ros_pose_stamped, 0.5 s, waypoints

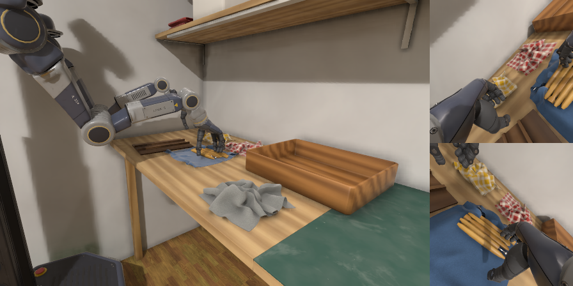R 607 -92 794, -5 -1 -100, 96 29 -5, 80, tips 15 -1 125, 21 94 126, 4 94 125, -13 95 122, -27 94 107. L 628 131 853, 9 -2 -100, -99 9 -9, 32, tips 14 -23 124, 21 -70 125, 4 -70 125, -12 -70 122, -28 -73 109. Base. Camera 226 -893 1070, 44 86 -27, 89 -46 1
right_pose: {position: {x: 0.6072, y: -0.0925, z: 0.7936}, orientation: {x: -0.597, y: -0.802, z: 0.020, w: 0.015}}
right_gripper: {position: 0.0801}
right_thumb: {thumb_x: 0.0145, thumb_y: -0.0010, thumb_z: 0.1248}
right_index: {index_x: 0.0212, index_y: 0.0942, index_z: 0.1256}
right_middle: {middle_x: 0.0039, middle_y: 0.0939, middle_z: 0.1253}
right_ring: {ring_x: -0.0127, ring_y: 0.0945, ring_z: 0.1219}
right_little: {little_x: -0.0270, little_y: 0.0944, little_z: 0.1072}
left_pose: {position: {x: 0.6278, y: 0.1309, z: 0.8528}, orientation: {x: -0.674, y: 0.738, z: -0.036, w: 0.028}}
left_gripper: {position: 0.0319}
left_thumb: {thumb_x: 0.0145, thumb_y: -0.0233, thumb_z: 0.1240}
left_index: {index_x: 0.0210, index_y: -0.0700, index_z: 0.1251}
left_middle: {middle_x: 0.0038, middle_y: -0.0704, middle_z: 0.1253}
left_ring: {ring_x: -0.0124, ring_y: -0.0705, ring_z: 0.1216}
left_little: {little_x: -0.0278, little_y: -0.0728, little_z: 0.1093}
base: {forward: 0.0000, left: 0.0000, turn_left: 0.000}

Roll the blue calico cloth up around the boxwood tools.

right_pose: {position: {x: 0.6451, y: -0.1063, z: 0.8086}, orientation: {x: -0.557, y: -0.830, z: 0.007, w: 0.007}}
right_gripper: {position: 0.0496}
right_thumb: {thumb_x: 0.0146, thumb_y: 0.0159, thumb_z: 0.1248}
right_index: {index_x: 0.0211, index_y: 0.0795, index_z: 0.1257}
right_middle: {middle_x: 0.0039, middle_y: 0.0785, middle_z: 0.1254}
right_ring: {ring_x: -0.0126, ring_y: 0.0803, ring_z: 0.1219}
right_little: {little_x: -0.0274, little_y: 0.0805, little_z: 0.1094}
left_pose: {position: {x: 0.6343, y: 0.1107, z: 0.8478}, orientation: {x: -0.711, y: 0.703, z: -0.026, w: 0.000}}
left_gripper: {position: 0.0145}
left_thumb: {thumb_x: 0.0156, thumb_y: -0.0322, thumb_z: 0.1230}
left_index: {index_x: 0.0210, index_y: -0.0647, index_z: 0.1246}
left_middle: {middle_x: 0.0038, middle_y: -0.0642, middle_z: 0.1248}
left_ring: {ring_x: -0.0124, ring_y: -0.0660, ring_z: 0.1216}
left_little: {little_x: -0.0278, little_y: -0.0683, little_z: 0.1093}
